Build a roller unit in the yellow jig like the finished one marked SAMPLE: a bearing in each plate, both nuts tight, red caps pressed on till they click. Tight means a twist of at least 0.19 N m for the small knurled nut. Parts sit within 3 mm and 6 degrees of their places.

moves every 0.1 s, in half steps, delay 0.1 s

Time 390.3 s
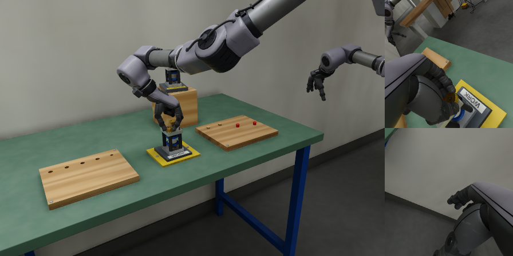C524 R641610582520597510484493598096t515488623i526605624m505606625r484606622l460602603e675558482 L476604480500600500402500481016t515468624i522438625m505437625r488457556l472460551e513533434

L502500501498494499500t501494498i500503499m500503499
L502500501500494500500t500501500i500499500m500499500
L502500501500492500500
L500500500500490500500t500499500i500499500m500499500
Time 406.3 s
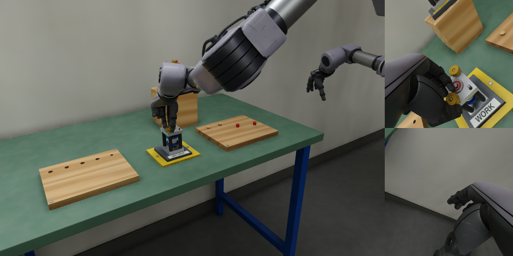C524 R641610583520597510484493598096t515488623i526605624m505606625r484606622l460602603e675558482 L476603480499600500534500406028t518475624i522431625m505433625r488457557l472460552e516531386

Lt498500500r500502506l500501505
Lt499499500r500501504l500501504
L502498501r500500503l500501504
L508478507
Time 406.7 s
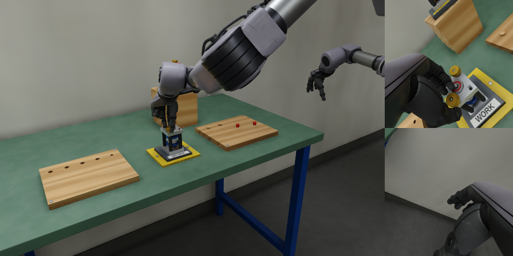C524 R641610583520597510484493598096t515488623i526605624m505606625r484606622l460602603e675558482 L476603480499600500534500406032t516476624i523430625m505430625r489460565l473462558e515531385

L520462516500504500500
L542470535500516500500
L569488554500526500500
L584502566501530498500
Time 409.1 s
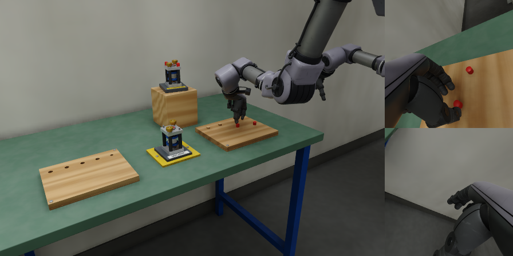C524 R641610583520597510484493598096t515488623i526605624m505606625r484606622l460602603e675558482 L543620534500600500452500412030t515476624i523430625m505431625r489460566l473462560e564560442

L500524500t500500501i500501500m500501500r500500501l500501500
L500514500t500500501i500501501m500501501r500500501
Lt501489497i500506499m500505499r500500499l500500499
L500500500t500499500i500501500m500501500r500500499l500499500
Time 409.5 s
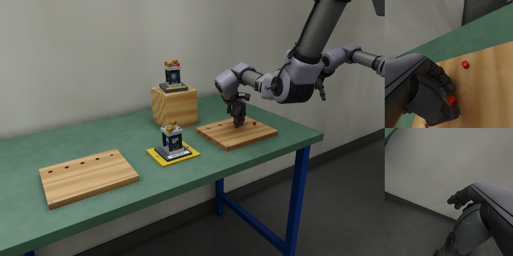C524 R641610583520597510484493598096t515488623i526605624m505606625r484606622l460602603e675558482 L543624534500600500452500412024t515472624i522434626m505434625r489460567l473463559e563560443

hold
Lr500500501l500500501
Lt500501500i500501500m500501500
Lt500495500i500505500m500504500
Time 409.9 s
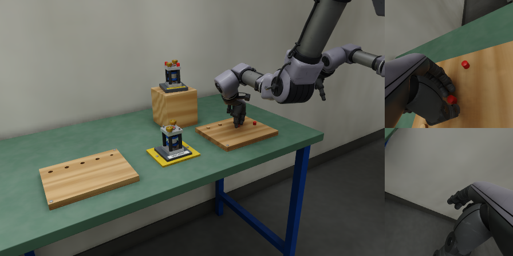C524 R641610583520597510484493598096t515488623i526605624m505606625r484606622l460602603e675558482 L543624534500600500452500412022t515471624i522434625m505435625r489460566l473462560e563560443

Lm500504500
Lt500496500i500505500m500504500
Lt500496500i500505500m500504500
Lt500496500i500505500m500504500
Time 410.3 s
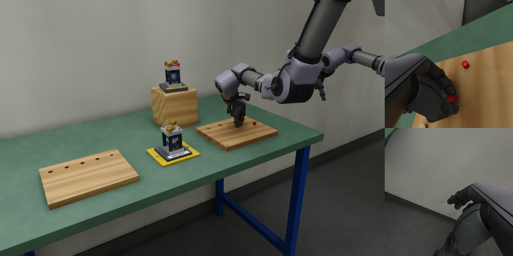C524 R641610583520597510484493598096t515488623i526605624m505606625r484606622l460602603e675558482 L543624534500600500452500412012t515466624i522440625m505440625r489460566l473462560e563560443

Lt500496500i499505500m500505500
Lt501496499i500503499m500502499
Lt502486495i500506497m500505497r500500497l500500498
Lt503477490i499510495m500509494
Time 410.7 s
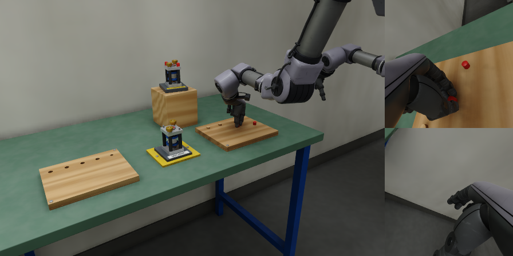C524 R641610583520597510484493598096t515488623i526605624m505606625r484606622l460602603e675558482 L543624534500600500452500412008t515465625i521443626m505442625r489460566l473462560e563560443

L500498500t503475489i499512495m500511494r500500497l500500497
L500490500t502477490i499513495m500512495r500500497
L500482500t502478491r500500497l500500498
L500476500m500512494r500500497l500500498
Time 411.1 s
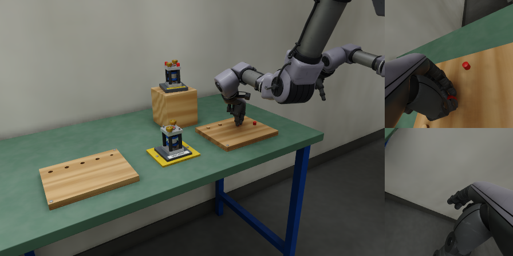C524 R641610583520597510484493598096t515488623i526605624m505606625r484606622l460602603e675558482 L543623534500600500452500412004t515462623i521443625m505442625r489460562l473462556e564560443

L500476500r500500497l500500498
L498484499
Lr500499497l500499498
L500500500
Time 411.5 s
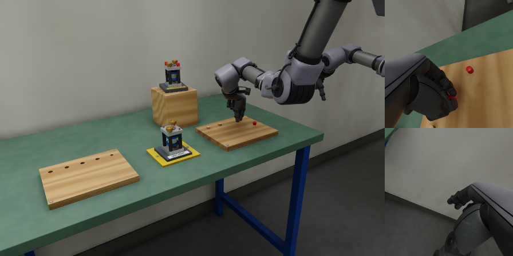C524 R641610583520597510484493598096t515488623i526605624m505606625r484606622l460602603e675558482 L543618534500600500452500412005t515462624i521444625m505442625r489460558l473462554e564560442

hold
L498498499r500498499l500499498
L484486492500498500500
L465472480500496500500
L444462466501490498500
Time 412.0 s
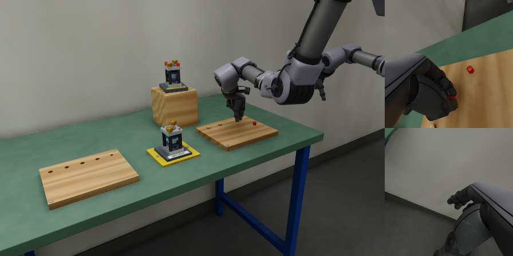C524 R641610583520597510484493598096t515488623i526605624m505606625r484606622l460602603e675558482 L541617533500600500453500412005t515462624i521444625m505442625r488457556l472461552e562561441

L428460458501484498500
L422462453500482500500
L422464453500482500500
L420468452500482500500
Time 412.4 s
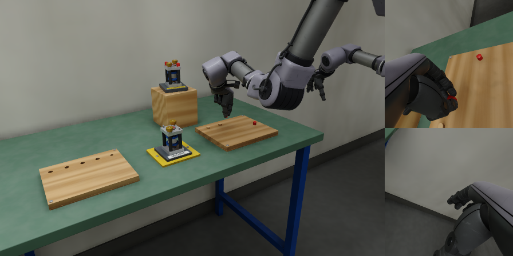C524 R641610583520598510484493598096t515488623i526605624m505606625r484606622l460602603e675558482 L527609524500600500462500408004t515462624i521444625m505442625r488457556l472461551e551560431

L416468451500482500500
L418470452500482500500
L416472451501482498500
L417474449499482497500
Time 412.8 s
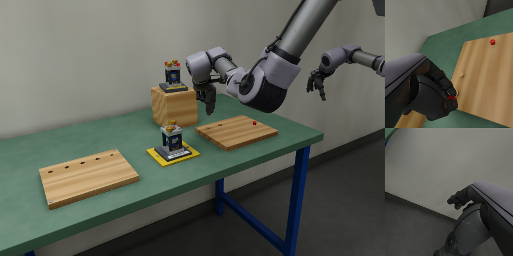C524 R641610583520598510484493598096t515488623i526605624m505606625r484606622l460602603e675558482 L510602514500600500475500403004t515462624i521444625m505442625r488457556l472461551e536555418

L416474451500482500500
L416478451500482500500
L416482451500482500500
L414484450500482500500
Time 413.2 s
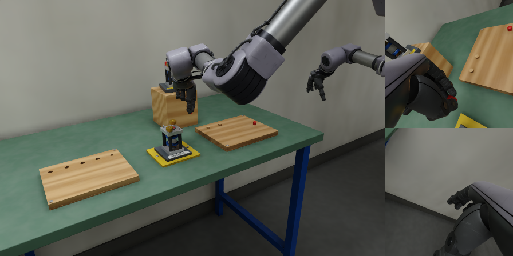C524 R641610583520598510484493598096t515488623i526605624m505606625r484606622l460602603e675558482 L492597503501600500488500401004t515462624i521444625m505442625r488457556l472461551e521544406

L418492450500484500500
L430506459500488500500
L449518470500492500500
L472516483
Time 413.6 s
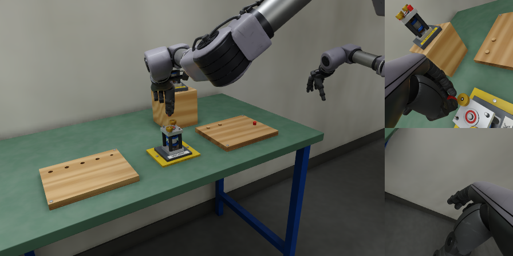C524 R640610582520598510484493598096t515488623i526605624m505606625r484606622l460602603e675558482 L474595493501600500500500400004t515462624i521444625m505442625r488457556l472461551e511532399

L486508491499498502500
hold
L498502499
hold
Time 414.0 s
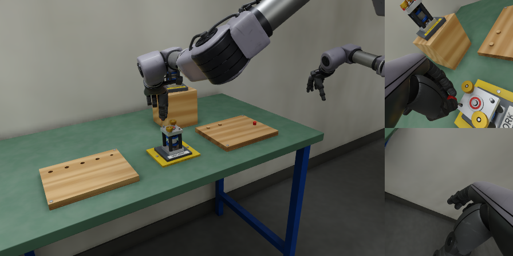C524 R641610583520597510484493598096t515488623i526605624m505606625r484606622l460602603e675558482 L470597490500600500502500400004t515462624i521444625m505442625r488457556l472461551e511531399

hold
hold
L502502501
L503506499
L503510497
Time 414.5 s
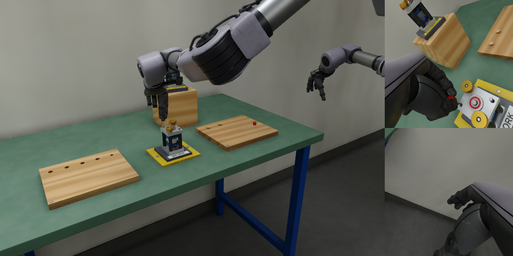C524 R641610583520597510484493598096t515488623i526605624m505606625r484606622l460602603e675558482 L470598490500600500502500400004t515462624i521444625m505442625r488457556l472461551e511532399

L501512498
L500512500
L500512500
L500512500
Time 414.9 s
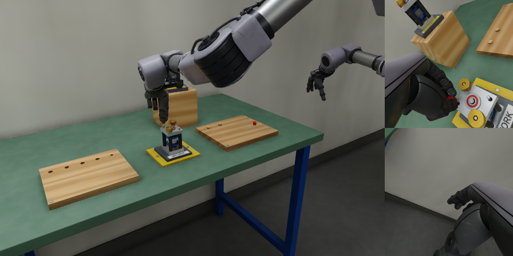C524 R641610583520597510484493598096t515488623i526605624m505606625r484606622l460602603e675558482 L470600490500600500502500400004t515462624i521444625m505442625r488457556l472461551e512533400

L500510500
L500510500
L500510500
L500508500
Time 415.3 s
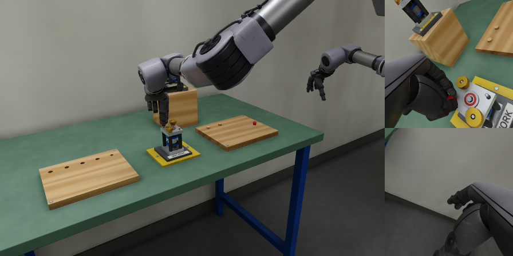C524 R641610583520597510484493598096t515488623i526605624m505606625r484606622l460602603e675558482 L470603490500600500502500400004t515462624i521444625m505442625r488457556l472461551e513535401

L500504500
hold
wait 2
L500504500
L500508500
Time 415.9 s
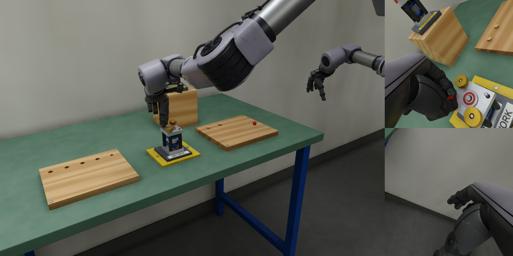C524 R641610583520597510484493598096t515488623i526605624m505606625r484606622l460602603e675558482 L470604490500600500502500400004t515462624i521444625m505442625r488457556l472461551e514535401

L500510500
L501512498
L503512499
hold
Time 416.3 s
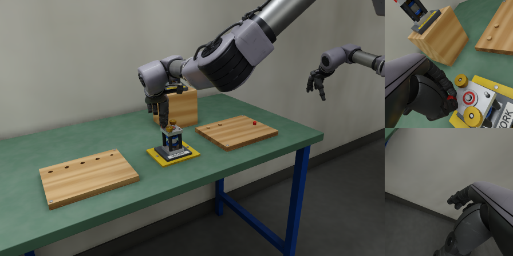C524 R641610583520597510484493598096t515488623i526605624m505606625r484606622l460602603e675558482 L470604490500600500502500400004t515463624i521444625m505443624r488457556l472461551e514536402

hold
L502500501
hold
hold
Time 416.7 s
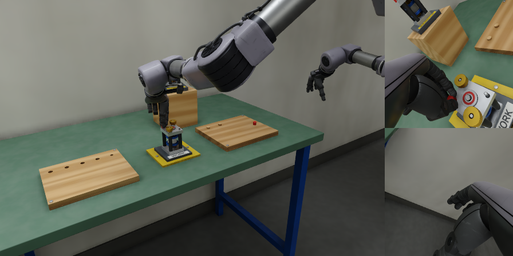C524 R641610583520597510484493598096t515488623i526605624m505606625r484606622l460602603e675558482 L470604490500600500502500400005t515463624i521444625m505443624r488457556l472461551e514536402

hold
L500500500t501477490l500499500
hold
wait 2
Lt501484494i499508497m500508496
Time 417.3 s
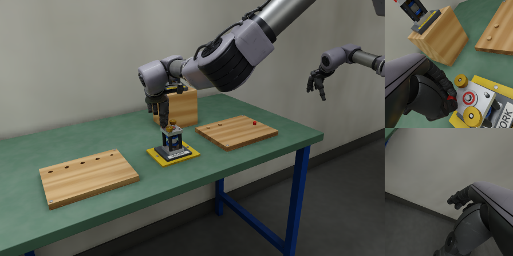C524 R641610583520597510484493598096t515488623i526605624m505606625r484606622l460602603e675558482 L470604490500600500502500400005t514463624i521444625m505443625r488457556l472460551e514536402

Lt501495499i500502499m500503499
Lt500501500i500499500m500499500
hold
Li500499500m500499500
Lt500500499i500499500m500499500
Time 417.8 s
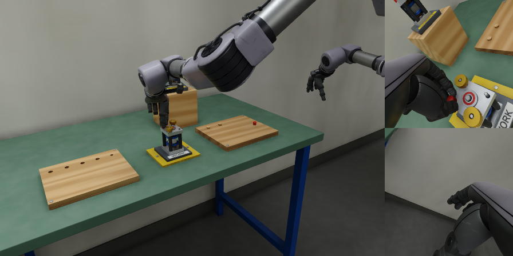C524 R641610583520597510484493598096t515488623i526605624m505606625r484606622l460602603e675558482 L470604490500600500502500400009t514465624i521442625m505441625r488457556l472460551e514536402

Lt500503500i500497500m500497500
Lt500507500i501492500m500492500r500501503l500501503
Lt501507500i501492500r500502506l501502505
Lt501504500i500495500m500497500r500503507l501502506
Lr500501506
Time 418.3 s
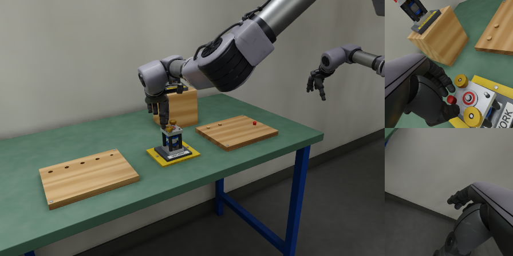C524 R641610583520597510484493598096t515488623i526605624m505606625r484606622l460602603e675558482 L470604490500600500502500400023t515472624i522435625m505433625r488459560l473462555e514536402

Ll500500503
Lr500500502l500500502
hold
Lr500500501
L502496501r500500501
L507478503
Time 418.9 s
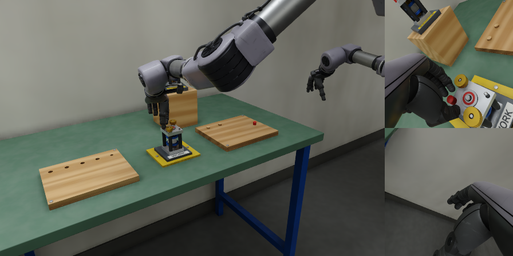C524 R641610583520597510484493598096t515488623i526605624m505606625r484606622l460602603e675558482 L470604490500600500502500400024t515473624i522434625m505434625r489460565l473462559e514536402

L520462510500504500500
L552468526500516500500
L584486545500528500500
L602500553500534500500
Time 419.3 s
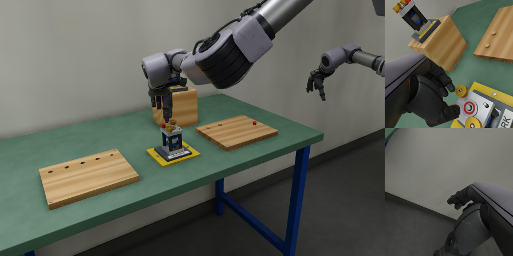C524 R640610582520598510484493598096t515488623i526605624m505606625r484606622l460602603e675558482 L475598493500600500497500400024t515473624i522434625m505434625r489460566l473462559e513534400

L600508553500534500500
L602512553500534500500
L600516553500534500500
L600518553500534500500
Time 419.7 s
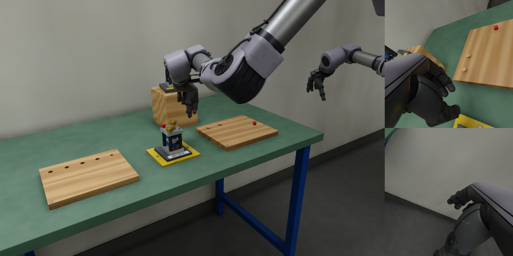C524 R641610583520597510484493598096t515488623i526605624m505606625r484606622l460602603e675558482 L497600504499600500472500404024t515473624i522434625m505434625r489460566l473462559e523546409

L596520551498534499500
L597522549498534499500
L596524551500534500500
L597526549500534500500
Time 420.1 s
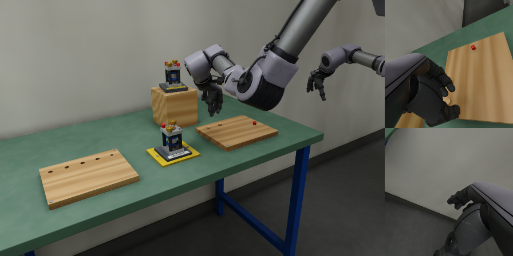C524 R641610583520597510484493598096t515488623i526605624m505606625r484606622l460602603e675558482 L519604516499600500448500415024t515473624i522434625m505434625r489460566l473462559e539556424

L598526552500534500500
L598528552500534500500
L595530549500534500500
L595532549500534500500
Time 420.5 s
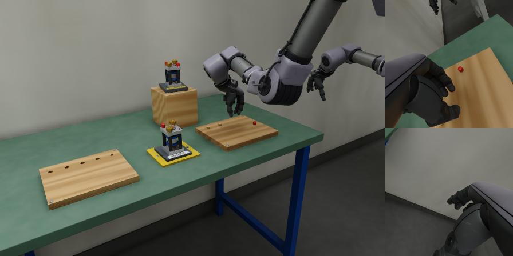C524 R641610583520597510484493598096t515488623i526605624m505606625r484606622l460602603e675558482 L540610527499600500428500430024t515473624i522434625m505434625r489460566l473462559e555559440

L589534547500530500500
L571534538500520500500
L550530525500508500500
L525518512500502500500
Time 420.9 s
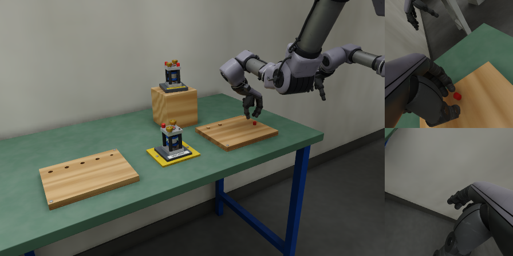C524 R641610583520597511484493598096t515488623i526605624m505606625r484606622l460602603e675558482 L558617537500600500415500447024t515473624i522434625m505434625r489460566l473462559e568556454

hold
hold
hold
hold
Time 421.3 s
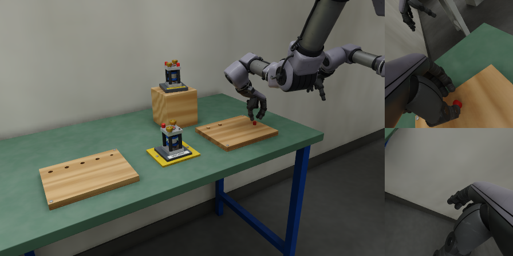C524 R641610583520597510484493598096t515488623i526605624m505606625r484606622l460602603e675558482 L562619538500600500414500448024t515473624i522434625m505434625r489460566l473462559e570555456

hold
L497510501
L497520501
L498522499
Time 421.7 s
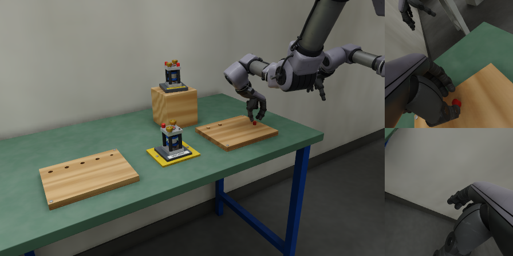C524 R641610583520597510484493598096t515488623i526605624m505606625r484606622l460602603e675558482 L561621538500600500415500448024t515473624i522434625m505434625r489460566l473462559e570555456

L500520500
L500512500
hold
hold
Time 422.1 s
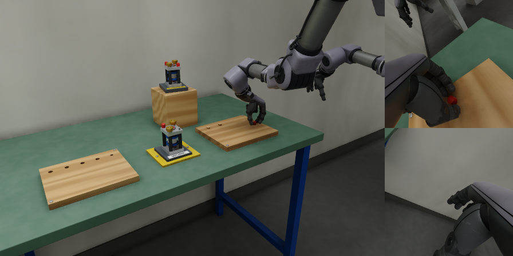C524 R641610583520597510484493598096t515488623i526605624m505606625r484606622l460602603e675558482 L561624538500600500415500448024t515473624i522434625m505434625r489460566l473462559e569554458

hold
Lt500498500i500502500m500502500
Lt500496500i500504500m500504500
hold
Lt500497500i500504500m500504500
Lt500497500i500504500m500504500
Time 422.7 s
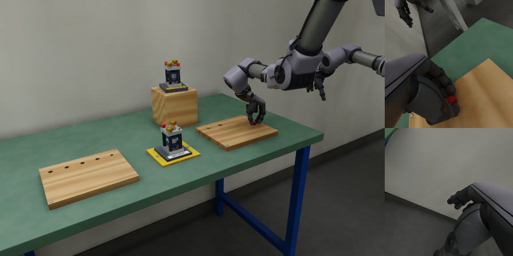C524 R641610583520597510484493598096t515488623i526605624m505606625r484606622l460602603e675558482 L561624538500600500415500448017t515469624i522437625m505438625r489460566l473462559e569555457

Lt500497500i500504500m500504500
Lt500497500i500504500m500504500
Lt500497500i500504500m500504500
Lt500501500i500504500m500499500
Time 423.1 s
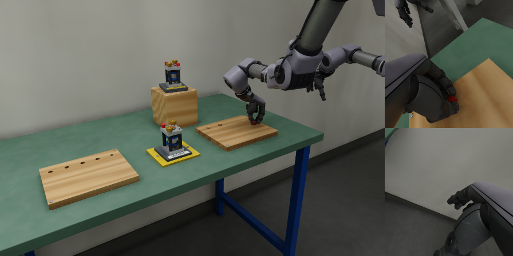C524 R641610583520597510484493598096t515488623i526605624m505606625r484606622l460602603e675558482 L561624538500600500415500448010t515466624i521442625m505442625r489460566l473462559e569555457

Lt500499500i500501500m500501500
Lt501489497i500504498m500505498r500500499l500500499
Lt502481493i499507497m500509496r500500497l500500497
L500496500t501484495i500506498m500507497
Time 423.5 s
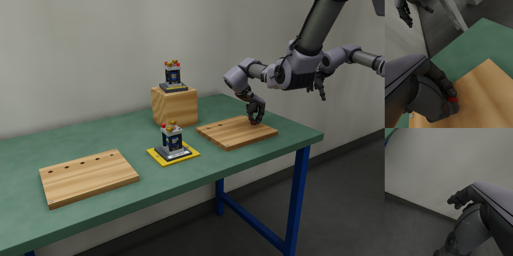C524 R641610583520597510484493598096t515488623i526605624m505606625r484606622l460602603e675558482 L561624538500600500415500448008t515466624i521444625m505443625r489460566l473462559e569555457

L500486500t501484494i499508497m500508496r500500497l500500498
L500478500r500500497l500500498
L500474500l500500498
L500480500m500509496r500500497l500500498
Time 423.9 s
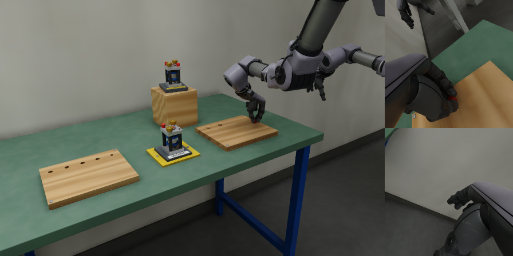C524 R641610583520597510484493598096t515488623i526605624m505606625r484606622l460602603e675558482 L561621538500600500415500448005t515464624i521444625m505443625r489460562l473462556e569555457

L500490500
Lt501484494r500499497l500499498
hold
hold
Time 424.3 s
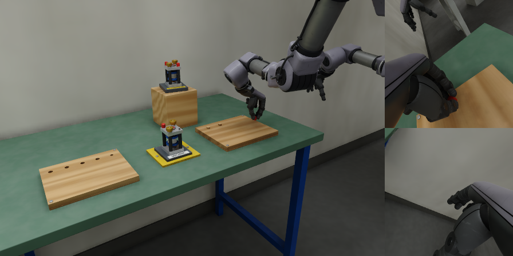C524 R641610583520597510484493598096t515488623i526605624m505606625r484606622l460602603e675558482 L561619538500600500415500448005t515464624i521444625m505443625r488459559l473462554e570555456

L481486488498498499500r500499498l500499498
L459472474498494499500
L435466456500488500500t502482493i499509496m500510494r500499499l500499499
L422466447500484500500t502480492i499510496m500511494r500499500
